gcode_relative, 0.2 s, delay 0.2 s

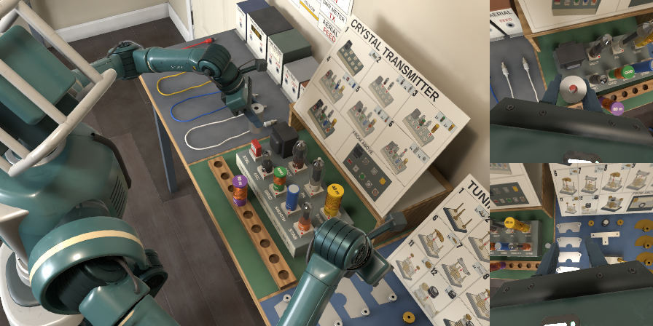R 519 -359 272, 54 12 -83, 21 -98 0, 48. L 535 147 185, 45 -22 -86, -45 -89 0, 36. Base. Camera 118 -671 1080, 27 59 -76, 91 -42 0

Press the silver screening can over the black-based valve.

T2 G91 G1 X-2.2 Y-34.0 Z7.2 A0.0 B-0.1 C-3.2 S0.6
